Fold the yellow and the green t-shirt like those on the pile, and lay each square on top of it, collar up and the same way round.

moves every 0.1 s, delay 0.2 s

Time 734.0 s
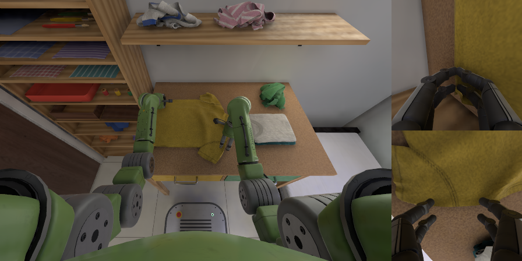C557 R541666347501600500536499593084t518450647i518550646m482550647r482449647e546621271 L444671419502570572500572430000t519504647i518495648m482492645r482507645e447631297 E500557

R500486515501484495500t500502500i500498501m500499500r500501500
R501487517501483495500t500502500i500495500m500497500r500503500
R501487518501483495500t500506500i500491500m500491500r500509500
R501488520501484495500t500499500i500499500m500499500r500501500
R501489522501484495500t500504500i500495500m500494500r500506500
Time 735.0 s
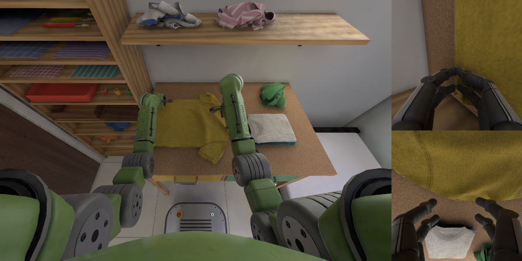C557 R542654368517598507477497597074t518455647i518545647m482545647r482455647e542616290 L444671419502570572500572430000t519504647i518495648m482492645r482507645e447631296 E500557

R501494524501484495500t500501500i500499500m500499500r500501500
R500496524502484495500t500504500i500494500m500495500r500506500
R499497523502484495500t500502500i500498500m500498500r500502500
R499497522502484495500t500503500i500496500m500495500r500504500
R498498520503483496500t500500499i500501500m500501500r500499500
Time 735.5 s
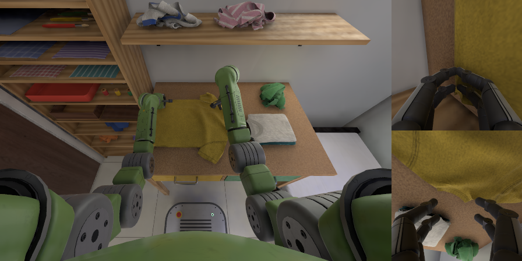C557 R542652382522597514449499586068t518458647i518542647m482542646r482458647e540615300 L444671418502570572500572430000t519504647i518495648m482492645r482507645e447631296 E500557

R498499519504483497500t500499500m500501500
R498499518505484498500t500500501i500501500m500501500r500499500
R498499518506484499500t500501500
R498500518506484499500t500501500
R497500518506484499500t500504499i500494499m500493499r500506499
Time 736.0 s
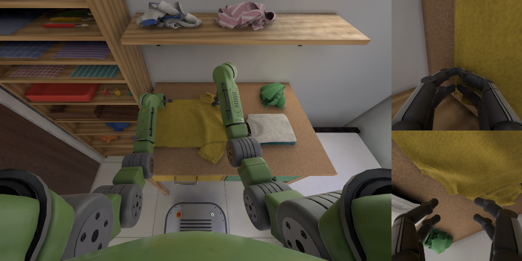C557 R541652393521594526426498567068t518458647i518542647m482542646r482458647e540616304 L444671418502570572500572430000t519504647i518495648m482492645r482507645e447631296 E500557

R496500518506483499500t500501500i500498500m500498500r500502500
R496500518506483499500t500504500i500495500m500495500r500505500
R496500518506484500500t500500501i500501500m500501500r500499500
R496500518506484500500m500501500r500499500
R496501517506484499500t500499500i500501500r500499500
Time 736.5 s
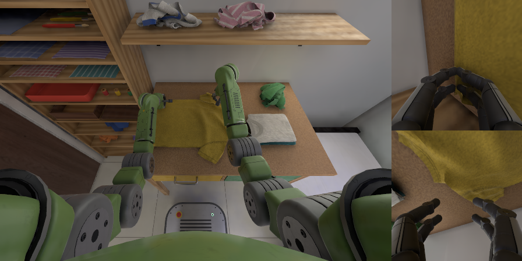C557 R538652405511590542408494538061t518461647i518538647m482538646r482461647e541618305 L444671418502570572500572430000t519504647i518495648m482492645r482507645e447631296 E500557

R495501517506484499500
R494501517506484499500t500501499i500499500m500499500r500501500
R494501518506484499500t500501500
R494502518506484499500
R493503517505484499500t500504500i500494500m500494500r500506500
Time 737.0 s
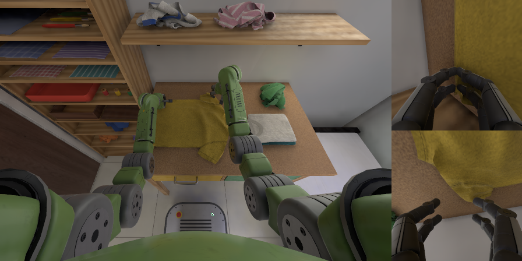C557 R535653415499586552401494509061t518462647i518539647m482538646r482461647e542618308 L444671418502570572500572430000t519504647i518495648m482492645r482507645e447631296 E500557

R492503517505484500500t500501500i500498500m500499500r500502500
R492502517506483500500t500504500i500495500m500495500r500505500
R493503517506483499500t501500500i500501500m500501500r500499500
R492503517506484499500t500499500i500501500r500499500
R491504517505484500500t500499500i500501500m500501500r500499500
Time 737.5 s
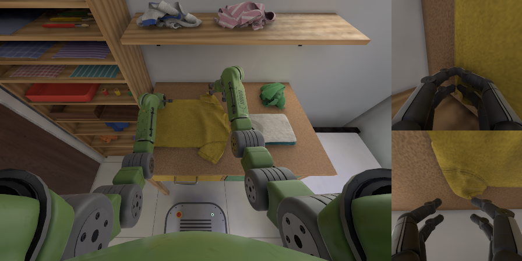C557 R531655426484581557402496478054t519465647i518535647m482535646r482465647e545615312 L444671418502570572500572430000t519504647i518495648m482492645r482507645e447631296 E500557

R491505517505484500500
R492505515505485499500
R495503508504490499500
hold
R499499498
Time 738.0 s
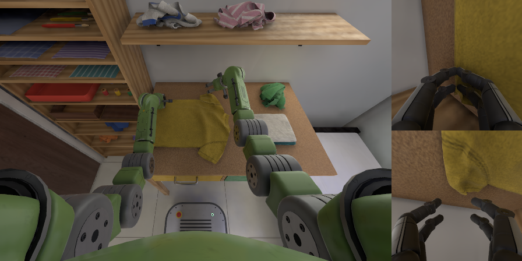C557 R527657433472577558410500457056t519464647i518536647m482536646r482464647e546609319 L444671418502570572500572430000t519504647i518495648m482492645r482507645e447631296 E500557

hold
R499500499i500501500m500501500r500499500
R497507502501501501500
R495513505503502502500t500499500i500502500m500502500r500498500
R495516505504503502500
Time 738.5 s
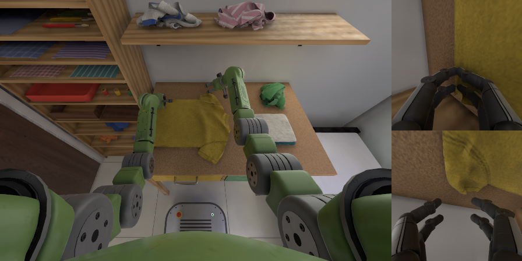C557 R526658434472576559410500457056t519464647i518536647m482536646r482464647e546609320 L444671418502570572500572430000t519504647i518495648m482492645r482507645e447631296 E500557

R496516503504503502500t500498500
R497517501504502501500r500499500
R499517500503502501500
R500517499
R500516498
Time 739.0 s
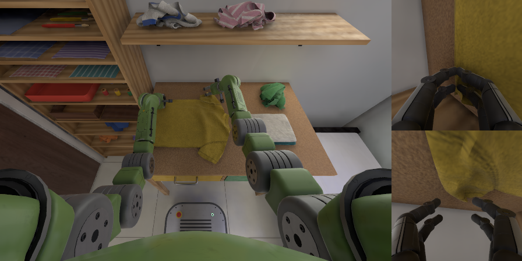C557 R524667436472572564408500460059t519462647i518537647m482537646r482462647e545610320 L444671418502570572500572430000t519504647i518495648m482492645r482507645e447631296 E500557

R500510498
hold
hold
Rt500503500i500497500m500498500r500503500
Rt500504500i500494500m500494500r500506500
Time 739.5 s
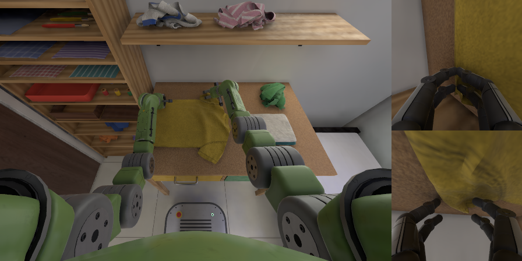C557 R524672437472571564408500461059t519462647i518538647m482537646r482462647e545608321 L444671418502570572500572430000t519504647i518495648m482492645r482507645e447631296 E500557

Rt500502500i500498500m500498500r500502500
Rt500505499i500493499m500494499r500507499
Rt500503500i500497500m500498500r500502500
Rt500503500i500496500m500496500r500504500
Rt500507499i500489498m500490499r500510498
Rt500503500i500495500m500498500r500502500
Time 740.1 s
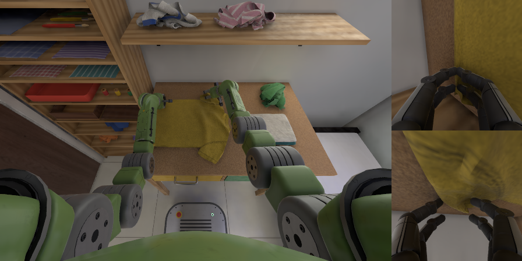C557 R524672437472571564408500461050t519468646i518534646m482532646r482469646e545608321 L444671418502570572500572430000t519504647i518495648m482492645r482507645e447631296 E500557

Rt500506499i500491499m500492499r500508499
Rt500511497i500484496m500485496r500515496
Rt500510498i500486497m500486497r500514497
Rt500508498i500488497m500489497r500511497
Rt500503500i500497500m500497500r500503500
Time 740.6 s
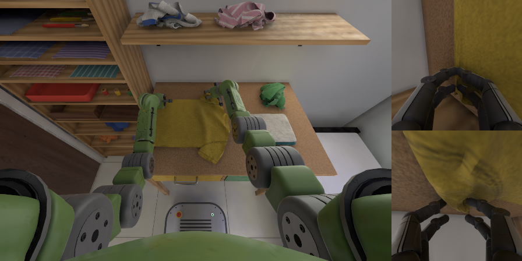C557 R524672437472571564408500461024t519480644i518520644m482517644r482483644e545608321 L444671418502570572500572430000t519504647i518495648m482492645r482507645e447631296 E500557

Rt500501501i500500501m500500501r500500501
Rt500497502i500504503m500506503r500495503
Rt500495502i500505503m500506503r500494503
Rt500500501i500498501m500499501r500501501
Rt500508498i500489497m500489497r500511497
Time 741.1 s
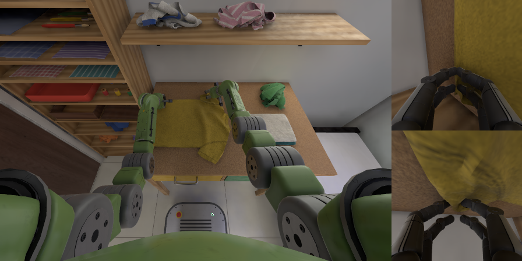C557 R524672437472571564408500461019t519481645i518516645m482516645r482485645e545609321 L444671418502570572500572430000t519504647i518495648m482492645r482507645e447631296 E500557

Rt500516494i500479491m500478491r500522491
Rt500522490i500471484m500471484r500529484
Rt500516493i500478488m500478488r500522488
Rt500518492i500476486m500476486r500524486
Rt500518491i500475485m500475485r500525485
Rt500519490i500473484m500474485
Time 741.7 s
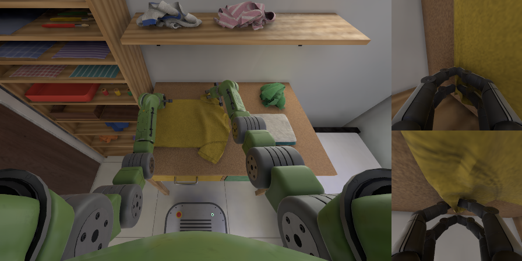C557 R524672437472571564408500461000t519491644i518507643m482505642r482495643e545609321 L444671418502570572500572430000t519504647i518495648m482492645r482507645e447631296 E500557

Rr500526484
hold
Rm500474484
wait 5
R500498497
hold
R500498497
hold
hold
hold
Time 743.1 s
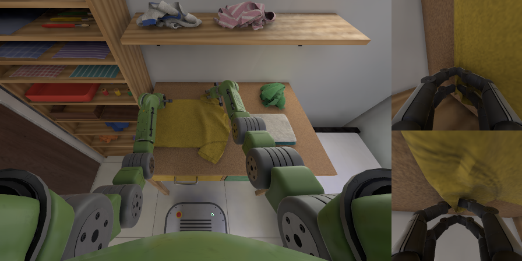C557 R524672436472571564408500461000t519491644i518507643m482505643r482495643e545609320 L444671418502570572500572430000t519504647i518495648m482492645r482507645e447631296 E500557

R505490500500502500500 L499495499
R510481501500504500500 L498490499500501500500
R512477500500504500500 L499488498
R510478496500504500500 L499490496500501499500
R506477493499505499500 L499490495
R504477489497505499500 L499489494
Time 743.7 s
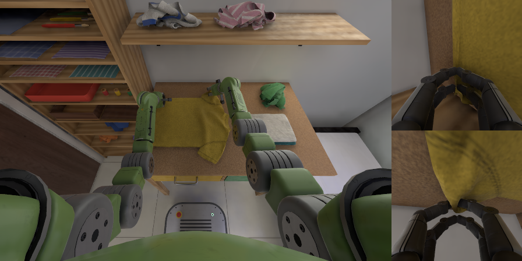C557 R528665437475571565406500465000t519491644i518507643m482505643r482495643e546611318 L444668418503570572500572430000t519504647i518495648m482492645r482507645e447631296 E500557

R502477485497505499500 L499490493500501499500
R502480482497505499500 L498491492
R502484481497505499500 L499492491
R502486481497506499500 L499493491499501500500
R501489479496507499500 L499494489498501499500
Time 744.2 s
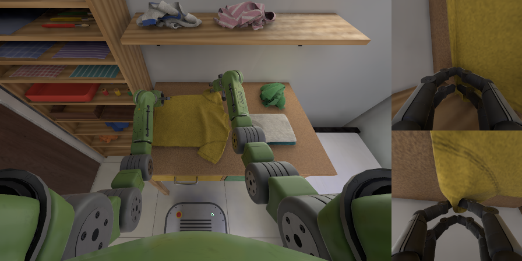C557 R530654429483575564403500475000t518491644i518507643m482505643r482495643e545616312 L443663415505570572500572430000t519504647i518495648m482492645r482507645e446631293 E500557

R500491478496508499500 L499494488
R500492476496508499500 L500495487498500499500
R500493475495507499500 L500496487498501499500
R499495475495507499500 L500497487498501499500
R500497475496508499500 L500498487498501499500
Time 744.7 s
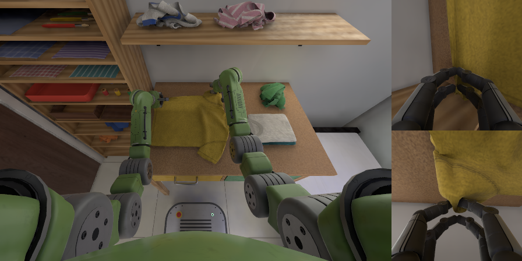C557 R530649419492579561401500487000t518491644i518507643m482505643r482495643e542620305 L443661409507572570500570428000t519504647i518495648m482492645r482507645e446632290 E500557

R500501476496508500500 L500500487497501499500
R500504476496507500500 L499501487497502499500
R500507477497507500500 L499503488497502498500
R501510477497508500500 L500504488497502498500
R501512477497508500500 L500505488497501498500
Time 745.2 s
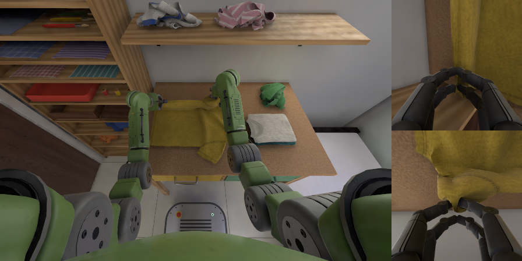C557 R530650407500583556400499501000t518491644i518507643m482505643r482495643e541624298 L443661403510574566500567425000t519504647i518495648m482492645r482507645e445633286 E500557

R501512478497507500500i500473484 L499506488498501498500
R501513479497506500500 L499506489498502498500
R500513481497506500500 L500506489497502498500
R500515481497505500500 L500507489497502498500
R501515482498504500500 L499507490497502498500
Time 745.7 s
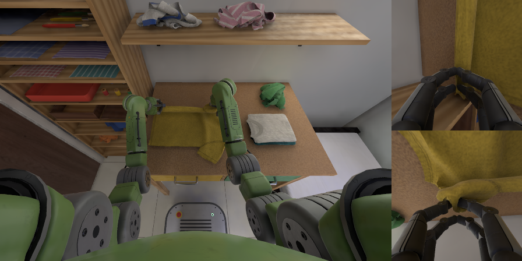C557 R531656395507585552401499514000t518491644i518507643m482505643r482495643e540629291 L443664397515577562500563422000t519504647i518495648m482492645r482507645e444635283 E500557

R501516483498504500500 L499507490497502498500
R501517484498504500500 L500508490496501498500
R501519484498504500500 L500508491496501498500
R501519486498503500500 L500507492497502498500m500531481
R500511491499502500500 L500505494
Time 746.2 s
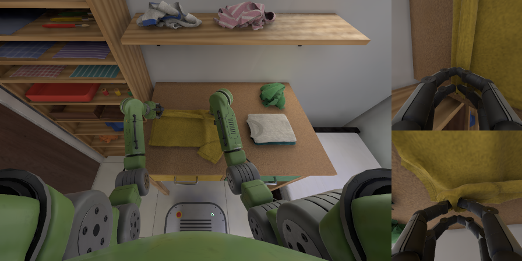C557 R531665387511587548402500522000t518490644i518507643m482505643r482495643e540633284 L443669392520580557500558419000t519504647i518495648m482492645r482507645e444635282 E500557

R500504496
hold
hold
hold
R501499499
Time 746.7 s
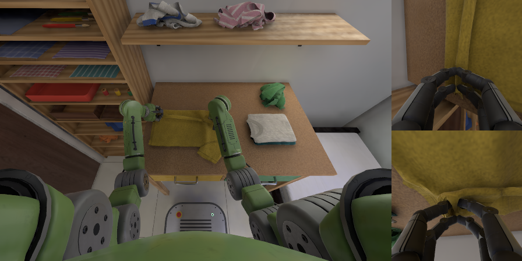C557 R531669384512588547403500525000t518490644i518507643m482505643r482495643e541634282 L443671390522580555500557418000t519504647i518495648m482492645r482507645e443635281 E500557

R501499500
hold
R501500500
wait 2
R501499499
R501494502 L500496501
R500487508501498500500 L500492503502499501500
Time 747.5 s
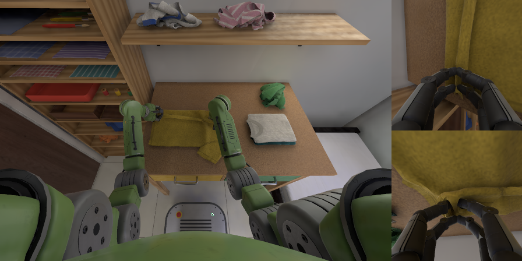C557 R531670384512588547403500525000t518490644i518507643m482505643r482495643e541634282 L443671390522580555500557418000t519504647i518495648m482492645r482507645e443635281 E500557

R499481514502497500500 L501488506503498502500
R499480515502497500500 L501488507503498502500
R499479516502497500500 L501488508504499502500
R499479516501496500500 L500489507504499502500
R499479516502496500500 L500489508503498502500
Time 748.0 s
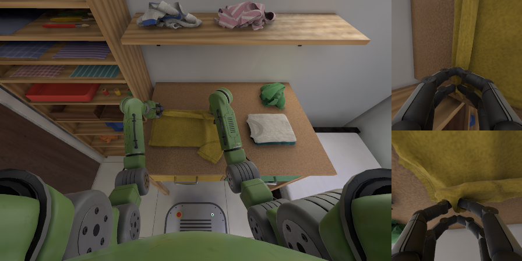C557 R530661391510587549402500520000t518490644i518507643m482505643r482495643e540630288 L443666394519578559500560420000t519504647i518495648m482492645r482507645e444635283 E500557

R499480516502497499500 L501488509503498502500
R500480517502497499500 L501489510504499502500
R500479519502497500500 L501489511505499502500
R499478520502498500500 L500489512506498502500
R499477521502498500500 L501489514507498502500
